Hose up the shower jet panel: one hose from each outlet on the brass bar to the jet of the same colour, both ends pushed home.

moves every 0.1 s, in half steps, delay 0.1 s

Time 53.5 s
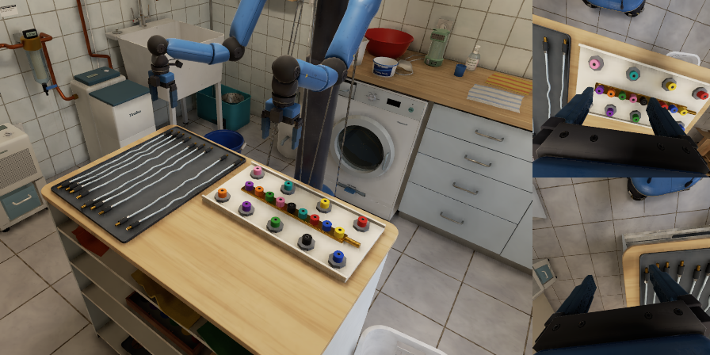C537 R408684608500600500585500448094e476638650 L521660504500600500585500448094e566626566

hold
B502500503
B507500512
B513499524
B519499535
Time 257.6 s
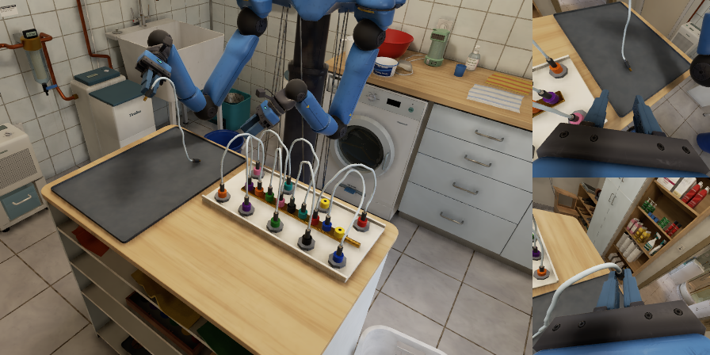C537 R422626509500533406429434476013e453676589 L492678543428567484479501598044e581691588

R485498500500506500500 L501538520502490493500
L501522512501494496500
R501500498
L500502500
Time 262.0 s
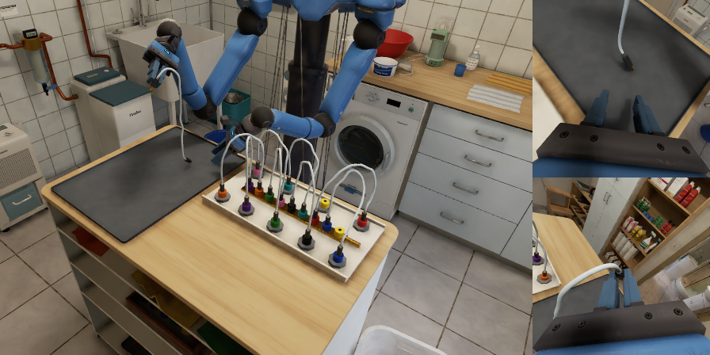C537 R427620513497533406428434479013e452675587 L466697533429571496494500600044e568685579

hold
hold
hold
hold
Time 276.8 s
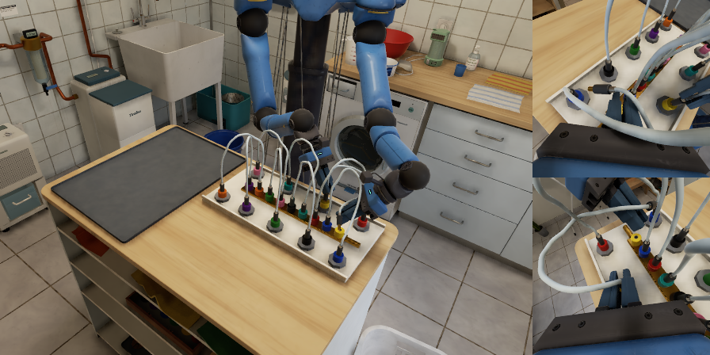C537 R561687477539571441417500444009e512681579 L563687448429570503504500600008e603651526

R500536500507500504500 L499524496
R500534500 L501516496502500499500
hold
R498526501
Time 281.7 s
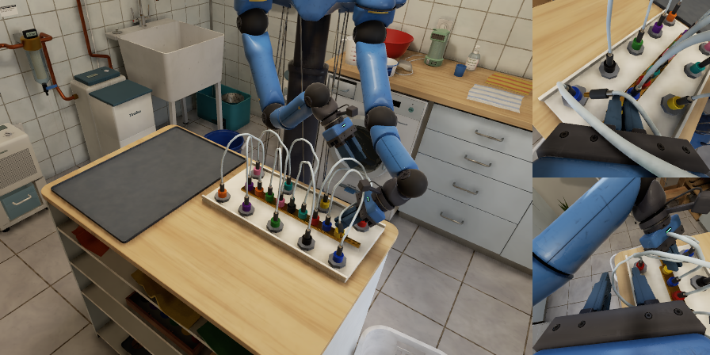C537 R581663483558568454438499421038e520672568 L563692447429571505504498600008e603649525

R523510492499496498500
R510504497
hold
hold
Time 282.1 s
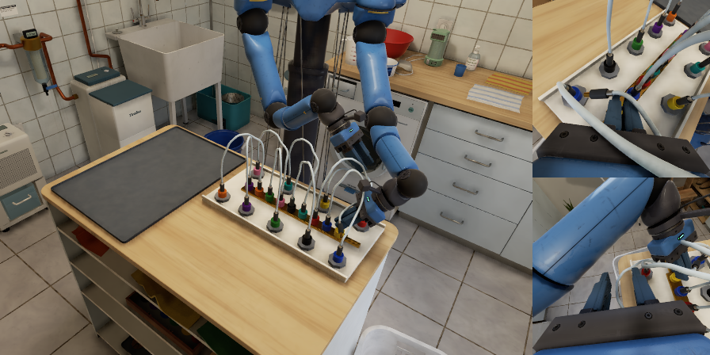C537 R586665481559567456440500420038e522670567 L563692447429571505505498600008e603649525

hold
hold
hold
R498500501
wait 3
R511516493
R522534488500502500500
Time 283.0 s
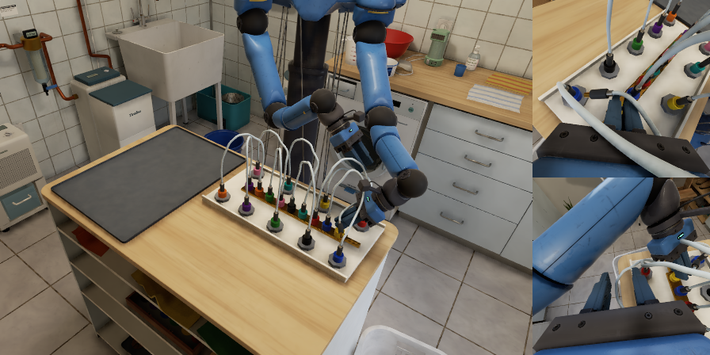C537 R586666481559567456440500420038e522670567 L563692447429571505505498600008e603649525

R526542487500504500500
R524540488500506500492
R516530492
R506520498
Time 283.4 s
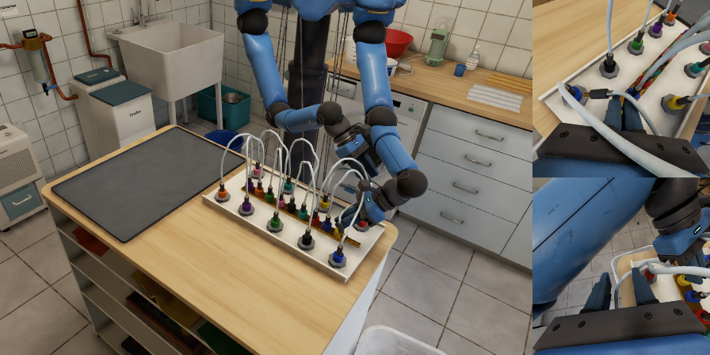C537 R591675478558567454438500422038e524670568 L563692447429571505505498600008e603649525

hold
R500502500
R500500500500500500476
hold
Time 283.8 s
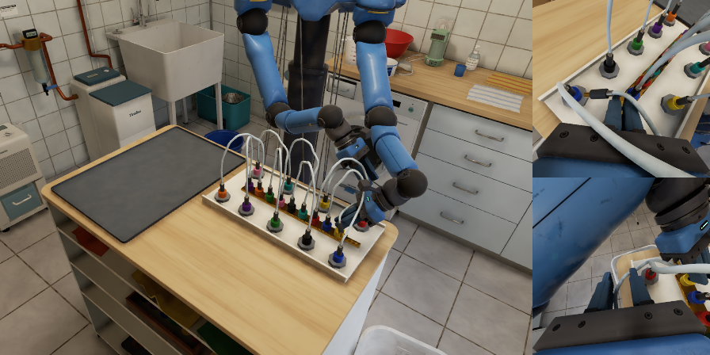C537 R591676478558567454438500422023e524671569 L563692447429571505505498600008e603649525

hold
hold
hold
hold
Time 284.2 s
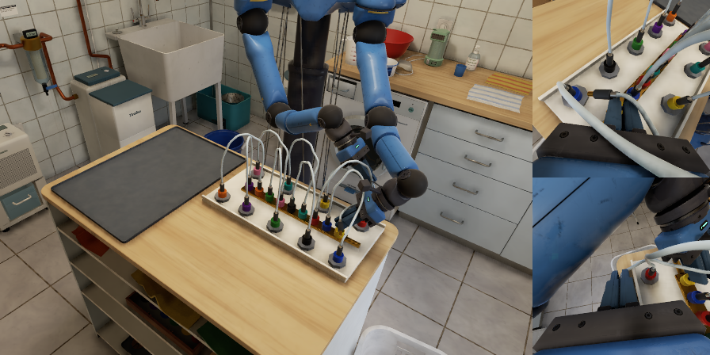C537 R591677478558567454438500422005e524671569 L563692447429571505505498600008e603649525

hold
L508500500
L516500500
L527498499
L535498499501498502500
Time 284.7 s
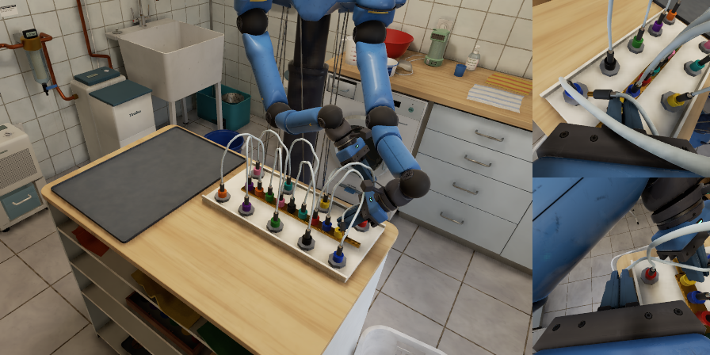C537 R591676478558567454438500422005e524671569 L565692447429571505505498600008e604649524

L545496499501494502500
L555494496499490502500
L563494494499488502500
L569492495499484504506
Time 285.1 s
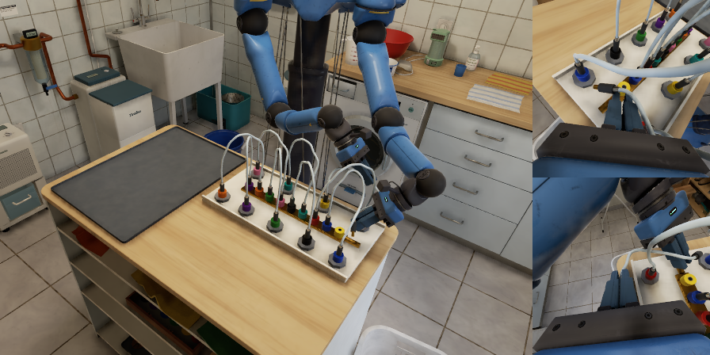C537 R591677478558567454438500422005e524671569 L576691446428569500499498600008e609650525

L573488494497480505500
L577488493497478505518
L573488494498480507500
L567486495498482507521
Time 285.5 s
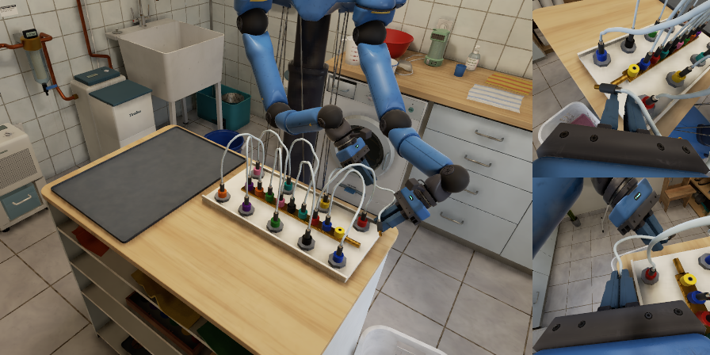C537 R591677478558567454438500422005e524671569 L591689445426567490486499599015e617653529

L553490497499486502500
L538492496498492501500
L520494499
L506498500
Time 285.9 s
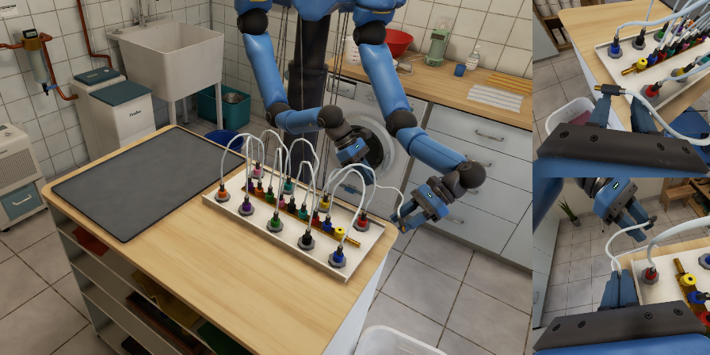C537 R592676478558567454438500422005e524671569 L604687444426564481475500597036e623654531

hold
hold
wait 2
L499498502
L499496504
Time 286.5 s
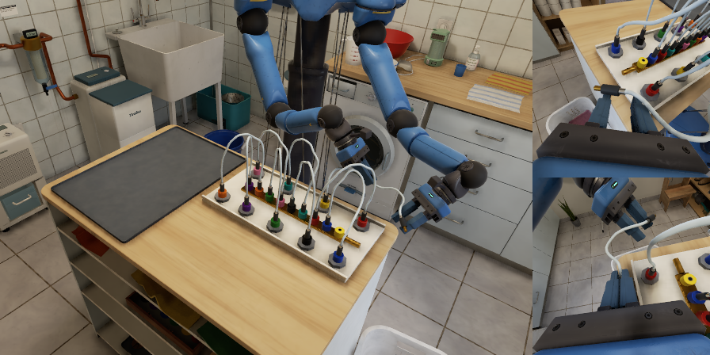C537 R591676478558567454438500422005e524671569 L604687444426565481475500597036e624654531

hold
hold
R501496502499500498500 L503498510
R499492504497500497500 L507498519
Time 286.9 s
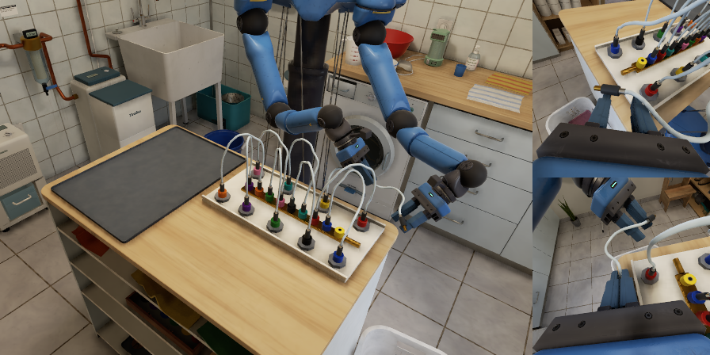C537 R592676478558567454438500422005e524671569 L604687445426565481475500597036e624655532

R498490509494498493500 L509498529
R499486513494498491500 L512500538501502502500
R499482513494498491500 L512502545
R502480514493498489500 L512504545500504500500
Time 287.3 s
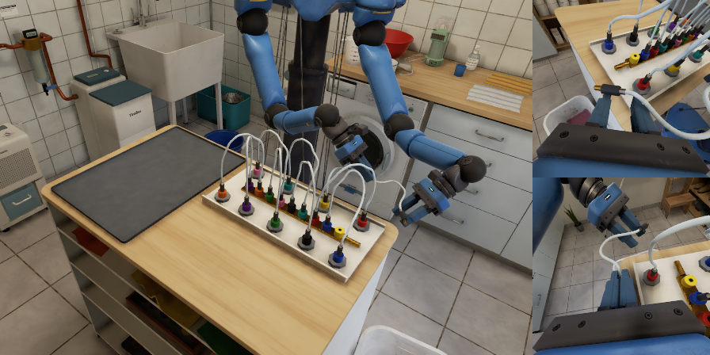C537 R591674480562562452439500421005e522673571 L606687452426564481476500597036e624660536

R500482515491498490500 L512506545
R500480515491498490500 L509508543
R500480516491498488500 L506514540500504500500
R500478516491498488500 L505516534
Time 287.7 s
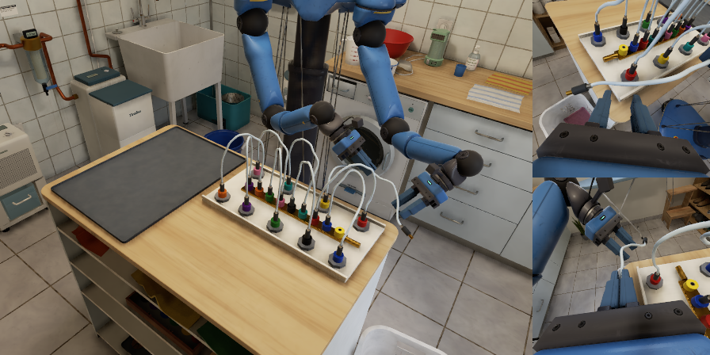C537 R591669483568554450440500420005e520676575 L609689461425564483478500597036e624668543

R500480516493498487500 L502518531500504500500
R500482515493498489500 L501520529
R499484513494498491500 L500522525
R499484511494498491500 L502522522501502502500
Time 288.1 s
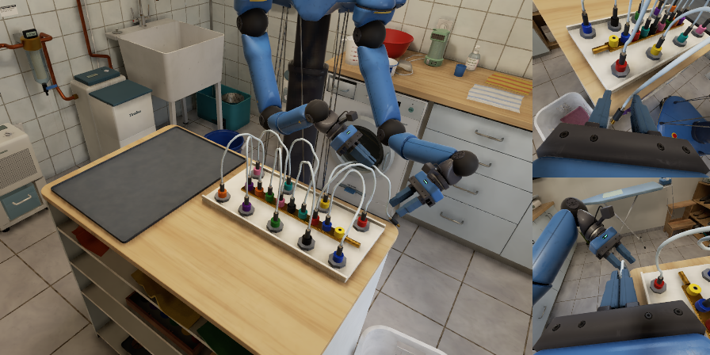C537 R591665487573545448441500419005e518679578 L609693468425564484480501598036e624673549

R501488510494500493500 L501522518
R501490510494500493500 L500518515500502500500
R500490506 L499514511
R499494504499500496500 L500510508
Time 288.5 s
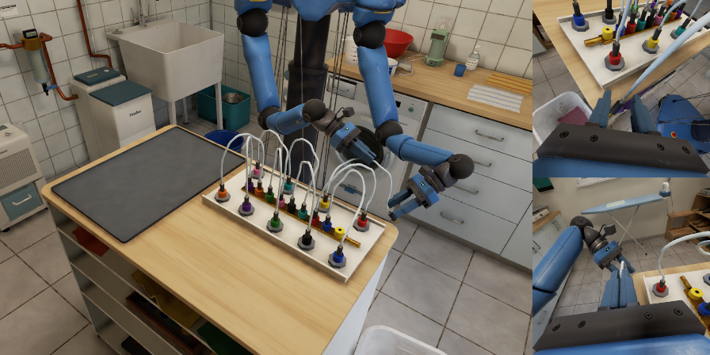C537 R591663489575539446442500419005e516681581 L609698472424564485481500598036e623675552

L501506504
hold
R500498500
hold
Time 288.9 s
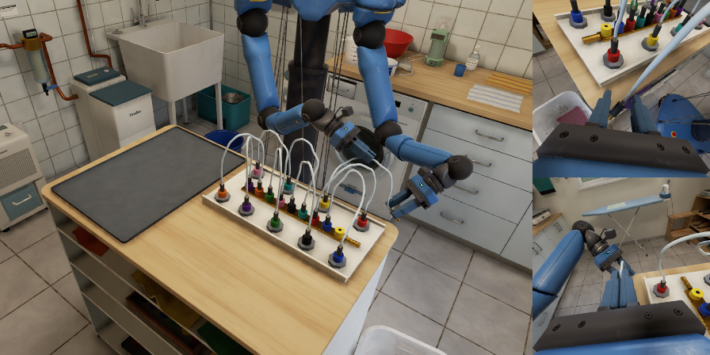C537 R591662489576538446442500419005e516682582 L609699472424564485481500598036e623676553

hold
hold
hold
hold
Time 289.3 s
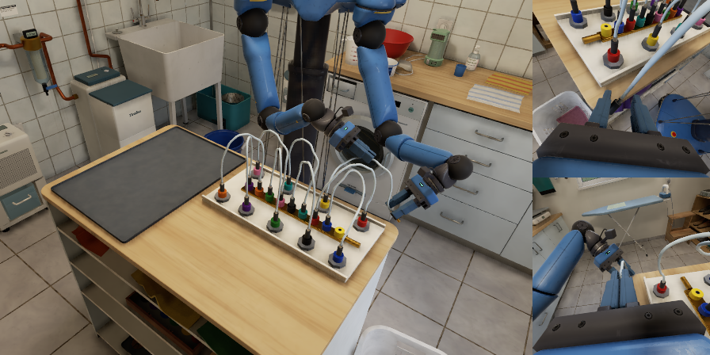C537 R591662489576538446442500419005e516682582 L609699472424564485481500598036e623676553

hold
hold
hold
hold
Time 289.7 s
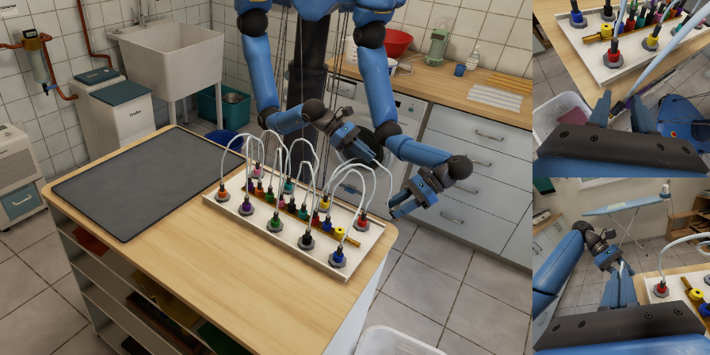C537 R591662489576538446442500419005e516682582 L609699472424564485481500598036e623676553

hold
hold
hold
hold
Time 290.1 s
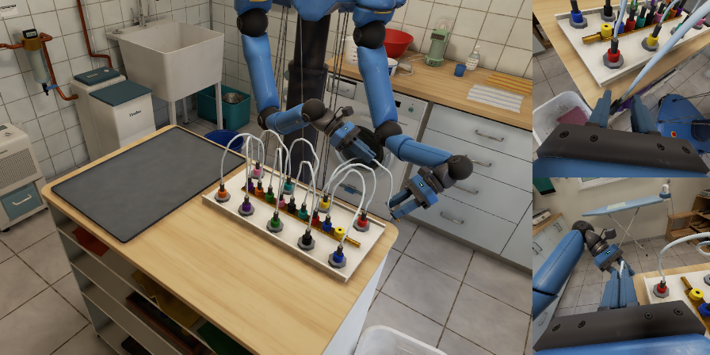C537 R591662489576538446442500419005e516682582 L609699472424564485481500598036e623676553

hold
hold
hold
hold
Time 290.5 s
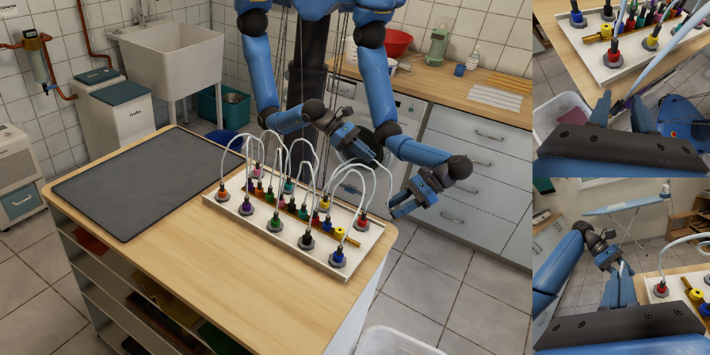C537 R591662489576538446442500419005e516682582 L609699472424564485481500598036e623676553

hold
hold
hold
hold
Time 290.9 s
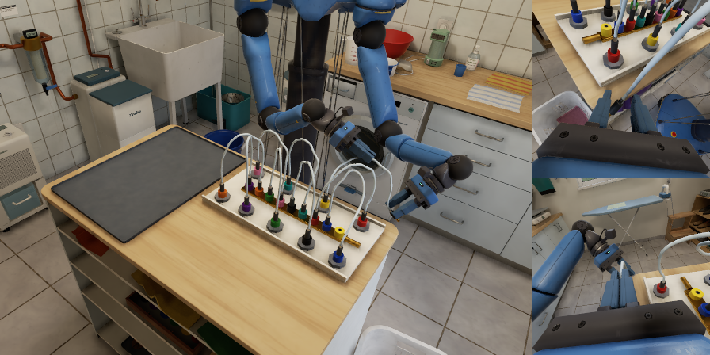C537 R591662489576538446442500419005e516682582 L609699472424564485481500598036e623676553

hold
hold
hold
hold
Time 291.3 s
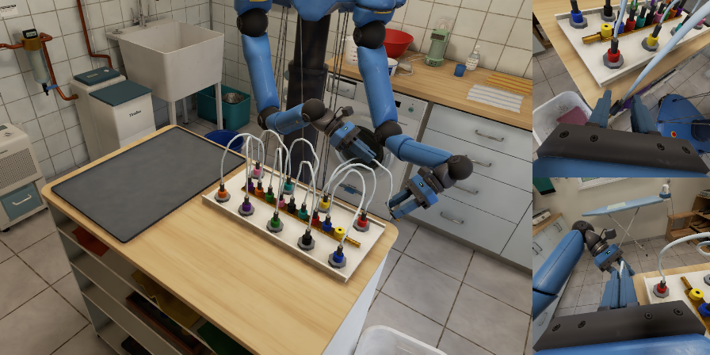C537 R591662489576538446442500419005e516682582 L609699472424564485481500598036e623676553

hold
L505494503500498500500
L509490504499494498500
L512488505497488497500
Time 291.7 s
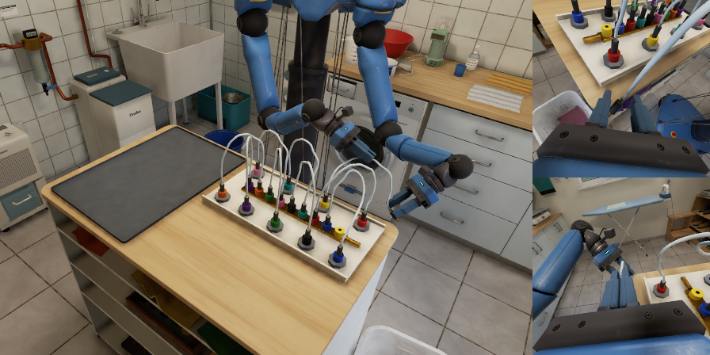C537 R591662489576538446442500419005e516682582 L610698472425564484480500598036e623676553

L512488507497480497500
L506490509497474495500
L501494510495470495500
L497496511492466494500
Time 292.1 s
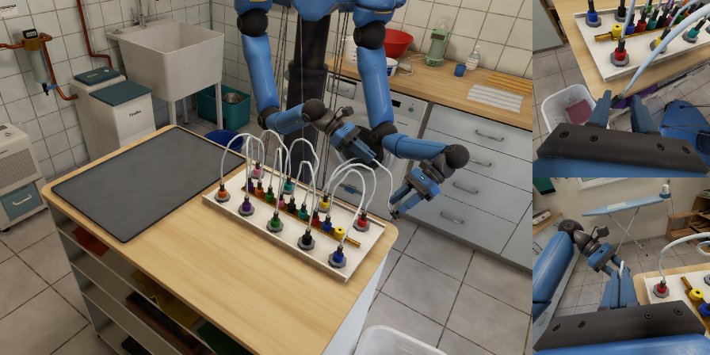C537 R591662489576538446442500419005e516682582 L612696474430566473467503594036e621680559

L495498512494466493500
L492498510494466493500
L492500508494466493500
L493502506492466494500
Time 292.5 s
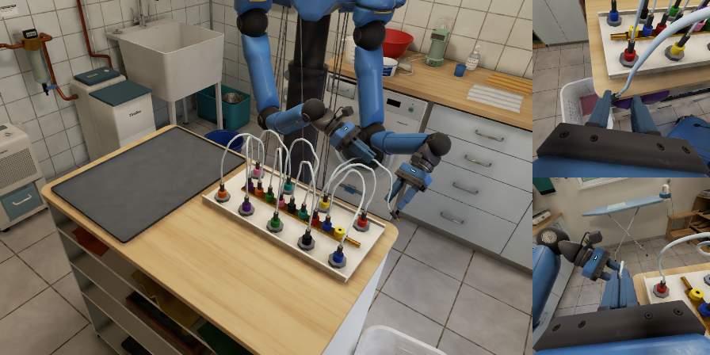C537 R591662489576538446442500419005e516682582 L611696476445568451441511580036e615687571

L495502503492466494500
L495502503495466495500
L497504503495468495500
L497502503495472495500
